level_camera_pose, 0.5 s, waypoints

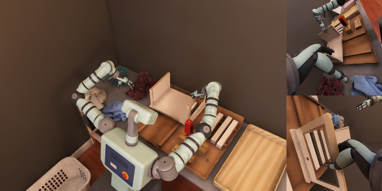R 277 1139 1128, 12 92 37, -95 0 31, 33, tips 13 17 104, 18 62 106, 4 62 105. L -226 1049 1186, -1 100 0, -99 -1 10, 81, tips 13 11 103, 18 -89 104, 4 -90 105. Base. Camera 1373, -6 69 72, 100 9 0
R569785532512592537405500531033t500500500i500500500m500500500 L443762546499600500401499510081t500500500i500500500m500500500 B500500500

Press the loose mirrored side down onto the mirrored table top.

R580790548532582548420496560032
